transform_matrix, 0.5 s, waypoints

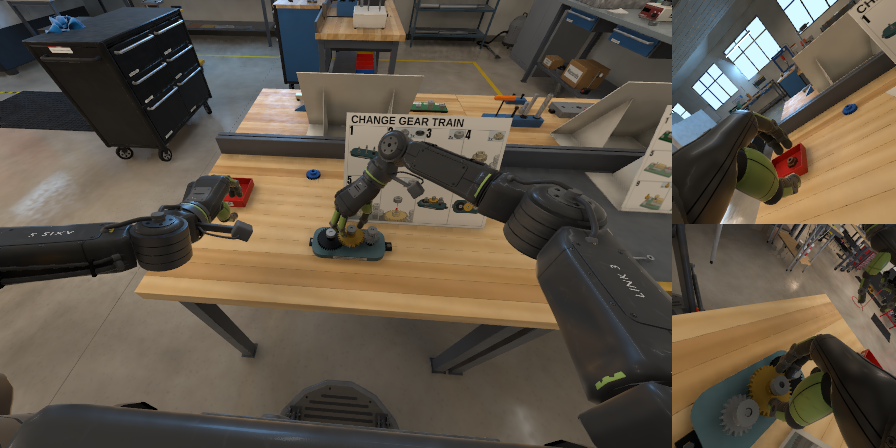R 503 -7 76, 0 1 -100, -50 87 1, 33, tips 15 23 124, 24 71 126, 6 71 125, -10 41 66, -22 39 59. L 475 264 173, 50 4 -86, -86 -7 -50, 34, tips 15 -22 124, 23 -72 126, 6 -72 126, -10 -41 66, -21 -39 59. Base. Head 4 50. Camera 100 7 573, 64 4 -77, 7 -100 0
right matrix: -0.867 -0.499 -0.001 0.503 -0.499 0.867 0.009 -0.007 -0.004 0.009 -1.000 0.076; gripper: 0.033; thumb: 0.015 0.023 0.124; index: 0.024 0.071 0.126; middle: 0.006 0.071 0.125; ring: -0.010 0.041 0.066; little: -0.022 0.039 0.059
left matrix: 0.082 -0.862 0.501 0.475 -0.997 -0.072 0.040 0.264 0.002 -0.502 -0.865 0.173; gripper: 0.034; thumb: 0.015 -0.022 0.124; index: 0.023 -0.072 0.126; middle: 0.006 -0.072 0.126; ring: -0.010 -0.041 0.066; little: -0.021 -0.039 0.059
base: 0.000 0.000 0.000
head: 0.071 0.873

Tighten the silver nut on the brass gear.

right matrix: -0.701 -0.713 0.001 0.502 -0.713 0.701 0.001 -0.005 -0.001 0.000 -1.000 0.077; gripper: 0.006; thumb: 0.015 0.035 0.123; index: 0.023 0.062 0.125; middle: 0.006 0.059 0.124; ring: -0.010 0.041 0.065; little: -0.021 0.039 0.059
left matrix: 0.082 -0.862 0.501 0.475 -0.997 -0.072 0.039 0.265 0.003 -0.503 -0.865 0.172; index: 0.024 -0.072 0.126
